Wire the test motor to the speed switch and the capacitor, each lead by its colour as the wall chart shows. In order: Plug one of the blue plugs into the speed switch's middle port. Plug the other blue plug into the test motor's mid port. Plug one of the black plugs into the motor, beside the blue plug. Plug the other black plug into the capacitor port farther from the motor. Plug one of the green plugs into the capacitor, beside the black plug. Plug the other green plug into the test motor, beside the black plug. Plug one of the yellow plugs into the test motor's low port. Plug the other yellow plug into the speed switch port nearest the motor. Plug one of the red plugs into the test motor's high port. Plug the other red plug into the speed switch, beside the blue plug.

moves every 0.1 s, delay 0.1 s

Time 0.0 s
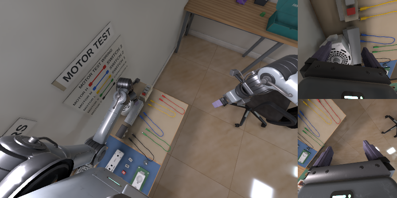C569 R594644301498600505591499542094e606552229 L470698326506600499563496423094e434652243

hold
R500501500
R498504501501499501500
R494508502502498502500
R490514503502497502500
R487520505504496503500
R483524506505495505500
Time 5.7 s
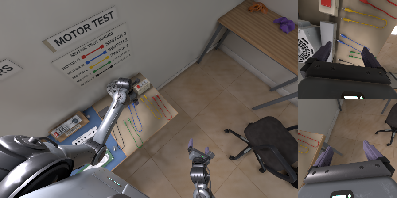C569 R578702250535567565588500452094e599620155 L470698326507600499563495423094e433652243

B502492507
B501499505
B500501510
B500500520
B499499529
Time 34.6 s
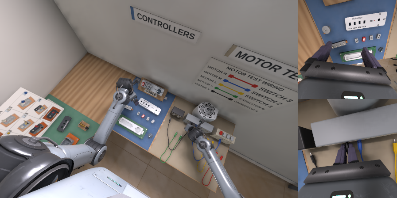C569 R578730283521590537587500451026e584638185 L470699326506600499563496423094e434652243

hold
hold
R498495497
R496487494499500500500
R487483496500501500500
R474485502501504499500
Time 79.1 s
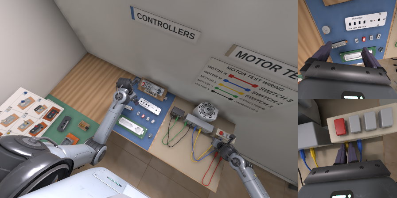C569 R620730259521590538587500451011e603620171 L470698326506600499563496423094e434652243

hold
hold
R499495499
R497487496499500501500
R497483485500502500500
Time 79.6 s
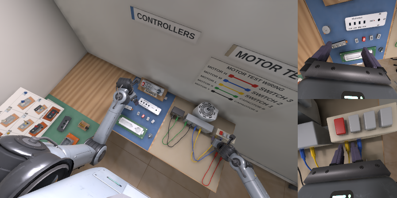C569 R619728258521590538587500451025e605618170 L470698326506600499563496423094e434652243

R497484472501504499500
R497491461502505499500
R498498456503506498500
R498501458503507498500
R498502462502506499500
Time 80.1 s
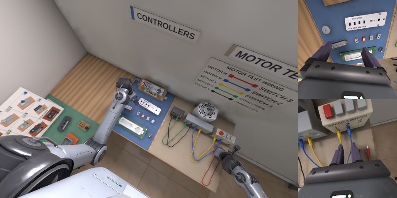C569 R617723238527588538582500442025e607609155 L470698326506600499563495423094e434652243

R499501470502504499500
R499501478502503499500
R499501487501502499500
R500501495
hold
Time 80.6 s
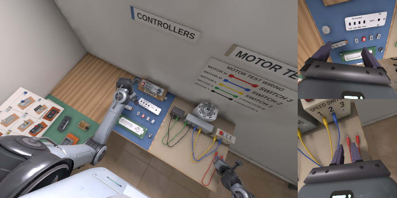C569 R617724227531587539579500438025e607605149 L470698326506600499563496423094e434652243

R500500499
hold
hold
hold
R502509503498500502500
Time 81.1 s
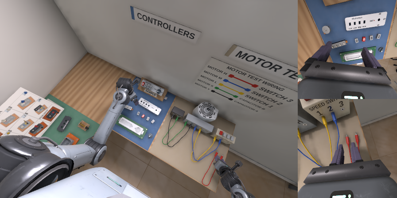C569 R617724227531587539579500438025e607605149 L470698326506600499563496423094e434652243

R505519506496500503500
R506524509496499503500
R506525508496499503500
R505522507497499502500
R505517506
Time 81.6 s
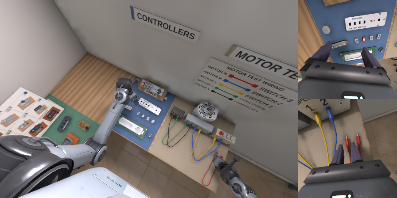C569 R620735230526591533579500439025e604615156 L470698326506600499563496423094e434652243

R503510504
R501504501
hold
hold
R500500500500500501475
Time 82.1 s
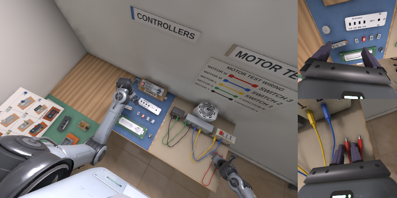C569 R621738232525591533580500439025e603617158 L470698326506600499563496423094e434652243

hold
hold
hold
hold
hold
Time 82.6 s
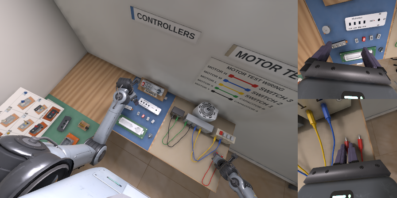C569 R621738232525591533580500439012e603617158 L470698326506600499563496423094e434652243

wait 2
R500492500
R499482499
R499471500
R495465504
R486473517500498500500
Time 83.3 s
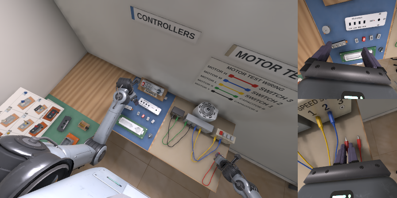C569 R619725233525591533580500440012e607609155 L470698326506600499563495423094e434652243

R476486530500495500500
R470495538500495500500
R471498540500495500500
R473500538500495500500
R474501535500495500500
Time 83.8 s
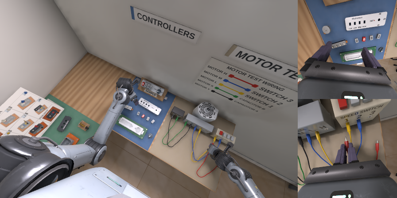C569 R605723251522591535585500447012e605616163 L470698326506600499563496423094e434652243

R479505530500496500500
R486510523500497500500
R493514514
R498515506
R501510502
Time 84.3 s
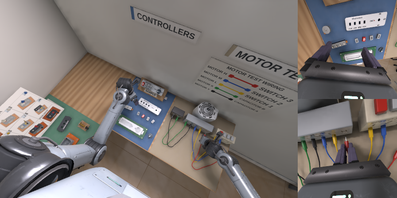C569 R599729262520591536587500451012e600624172 L470698326506600499563496423094e434652243

hold
R501500500
hold
hold
hold
R501500503
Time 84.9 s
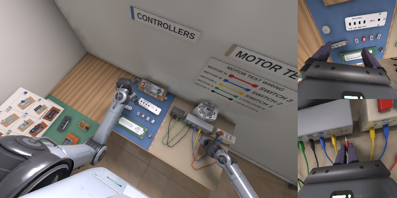C569 R599730262520591536587500451012e600624172 L470698326506600499563496423094e434652243

R503500506
R504500508
R505499508
R504499508
R504499508501500500500
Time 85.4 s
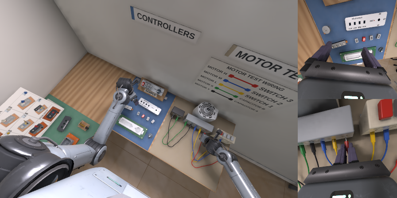C569 R601730266520591536587500451012e600625175 L470698326506600499563496423094e434652243

R506498511502500499500
R507496513503500498500
R508495515
R510494517504501498500
R512493521505501498500
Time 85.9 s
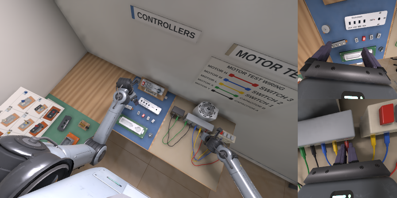C569 R602730268521591537587500451012e600625178 L470698326506600499563495423094e434651243

R513492523
R512492520505501498500
R511492519
R508493513504501498500
R504495507503501499500
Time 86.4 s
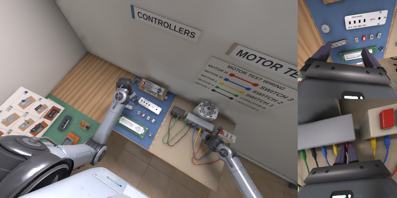C569 R603730269521591536587500451012e599625179 L470698326506600499563495423094e434651243

R501497501502501500500
R498500496500500500500
R497500495
hold
R497501495499500501500
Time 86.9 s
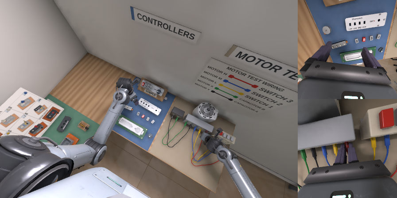C569 R602730268521590537587500451012e599626177 L470698326506600499563496423094e434652243

hold
hold
R499500498500500500500
hold
hold
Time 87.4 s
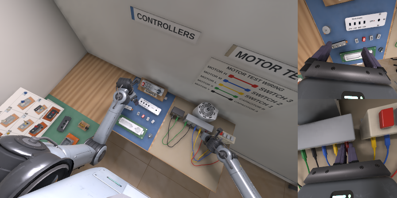C569 R602730269521590537587500451012e599626177 L470698326506600499563496423094e434652243

R499500498
R500500499500500500500
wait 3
R500500500500500500514
hold
hold
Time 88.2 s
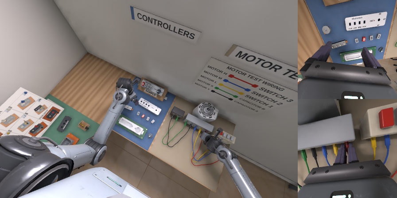C569 R602730269521590538587501451012e599626177 L470698326506600499563496423094e434652243

hold
hold
hold
hold
R499494497499500500500
R497485493
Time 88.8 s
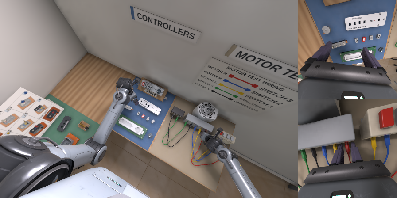C569 R602730269521590537587501451026e600625177 L470698326506600499563496423094e434652243

R504482482500504500500
R513486468501510499500
R520493458501514498500
R524498454502516498500
R526501452503517498500
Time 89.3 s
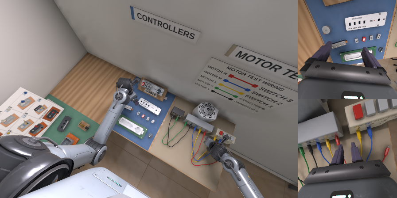C569 R608723253528590534578499437026e604617163 L470698326506600499563495423094e434652243

R526501451502517498500
R523501455502516498500
R521501460502514497500
R516501468502511498500
R512501476501508499500
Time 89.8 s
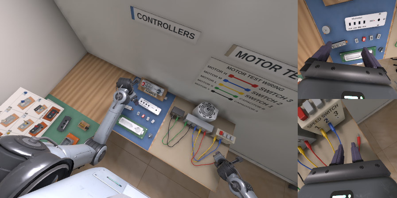C569 R621723227541587528555500416026e606609151 L470698326506600499563495423094e434652243

R508501486500505499500
R503501494
R501500499
R500500500500500500500
hold
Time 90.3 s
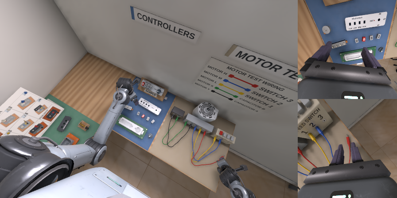C569 R623724223543586526551500414026e606608150 L470698326506600499563496423094e434652243

R500500500
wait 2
R501501500
R503509501499500502500
R507518503498499504500
R509523505497498505500
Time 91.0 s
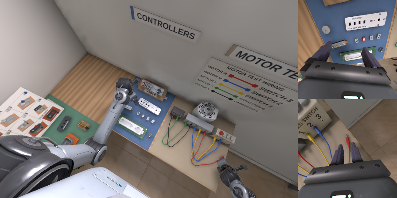C569 R626729224540588524552500415026e605610152 L470698326506600499563496423094e434652243

R510525505497498504500
R509523505498499503500
R506518503
R504510502
hold
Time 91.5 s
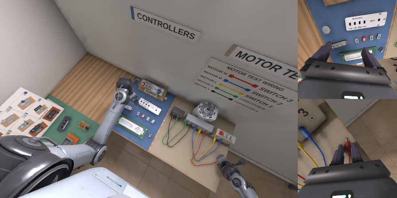C569 R629738226536590523553500415026e602618158 L470698326506600499563496423094e434652243

R501501500
R500500500500500500475
hold
R500500500
hold
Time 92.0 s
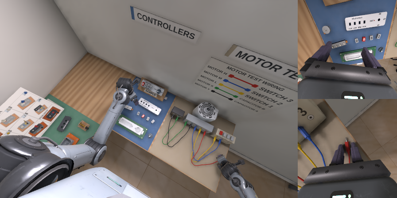C569 R629739226536590523553500415014e602618158 L470698326506600499563496423094e434652243

hold
hold
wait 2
R500491500
R499483501500499500500
R501481506500494500500
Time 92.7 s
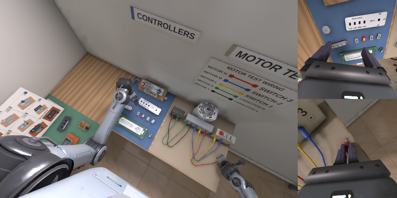C569 R629735226536590523554500416012e603615156 L470698326506600499563496423094e434652243

R502485513500489500500
R503491519500485500500
R504496521500484500500
R504498520500484500500
R504498519500484500500
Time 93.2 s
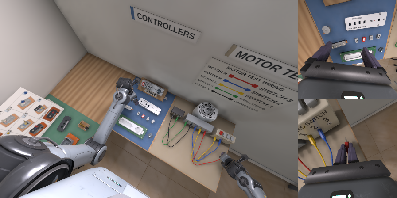C569 R631730235530590531572500430012e606613159 L470698326506600499563496423094e434652243

R504499517501485500500
R503499515501488500500
R502499511500491500500
R502500508500493500500
R501500504
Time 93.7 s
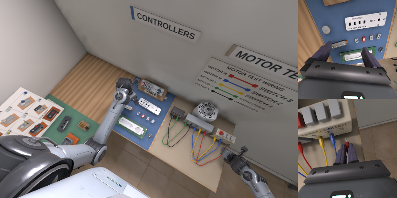C569 R633730243521590538587500450012e607613164 L470698326506600499563496423094e434652243

R500500501500499500500
hold
hold
hold
R502500504
R504499508
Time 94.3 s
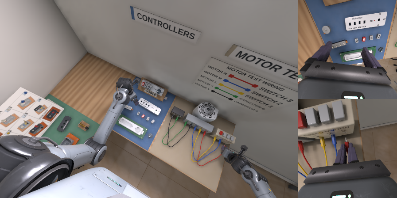C569 R633730244521590538587500451012e607614164 L470698326506600499563496423094e434652243

R505499510
R505500508
R504500507
R505499508
R506497511502500499500
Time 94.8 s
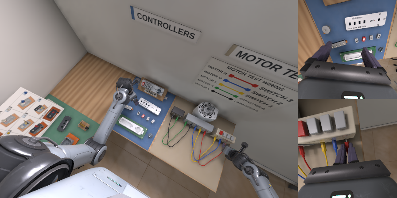C569 R635730248521591537587500451012e607615168 L470698326506600499563496423094e434652243

R507496512503500498500
R508495514
R510494517504500498500
R511493520505501498500
R511492520505501497500
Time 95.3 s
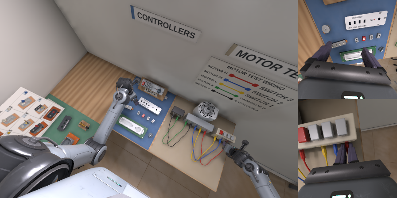C569 R636730250521590538587500451012e607616171 L469699326506600499563495423094e434651243

R512491520
R511492519
R508493514504500498500
R505495508503500499500
R501497502502501500500
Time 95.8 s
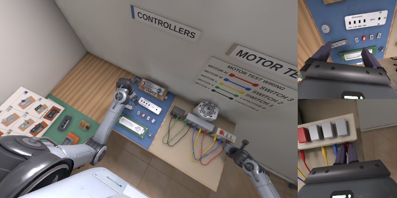C569 R636730250521590538587500451012e607616170 L470698326506600499563495423094e434652243

R498500497500501500500
R498500497500500500500
R498500497
hold
hold
R500500499
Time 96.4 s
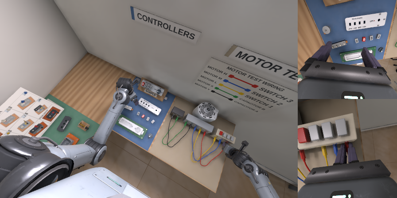C569 R636730250521590538587500451012e606616169 L470698326506600499563496423094e434652243

hold
hold
hold
R500500500
hold
hold
hold
R500500500500500500514
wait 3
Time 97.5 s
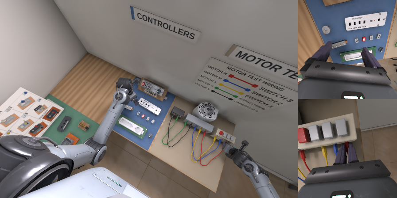C569 R636730250521590538587500451012e606616169 L470698326506600499563496423094e434652243

hold
hold
R500498499
R497490496
R493482494
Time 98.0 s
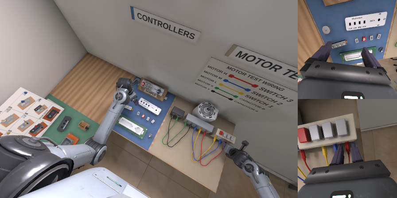C569 R635727249521590538587500451026e607614168 L470698326506600499563496423094e434652243

R484474495501500499500
R473471499503500499500
R463475503505500498500
R456479506506500497500
R453481506506500497500
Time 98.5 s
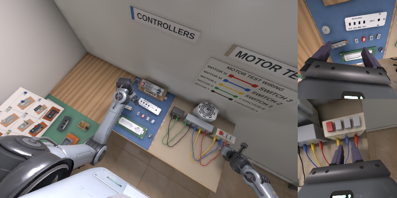C569 R617713249525586544587500451026e610607158 L470698326506600499563495423094e434652243

R454480506506500497540
R455480506506500497540
R456481506506500497540
R460484505505500497540
R466486504504500498540
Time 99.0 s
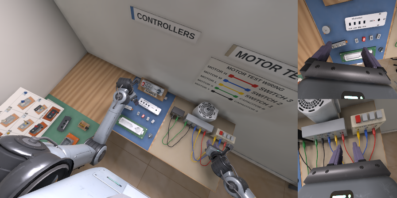C569 R596704252529580552587500451048e607608154 L470698326506600499563496423094e434652243

R474489503503500498540
R483493502502500498531
R491497501
R497499501501500500500
hold
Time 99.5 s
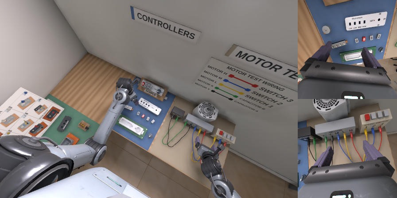C569 R587700253531578555587500451094e605612154 L470698326506600499563496423094e434652243

R500500500
hold
hold
hold
hold
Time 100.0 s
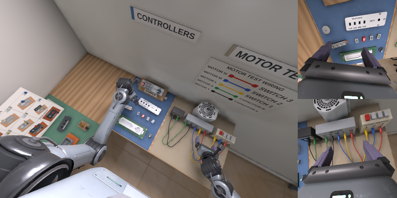C569 R587700253531578555587500451094e605612154 L470698326506600499563496423094e434652243

hold
hold
hold
hold
hold
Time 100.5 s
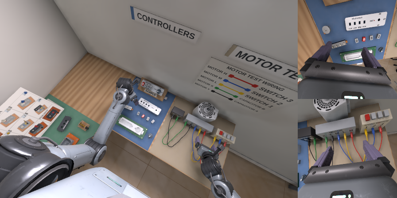C569 R587700253531578555587500451094e605612154 L470698326506600499563496423094e434652243

done
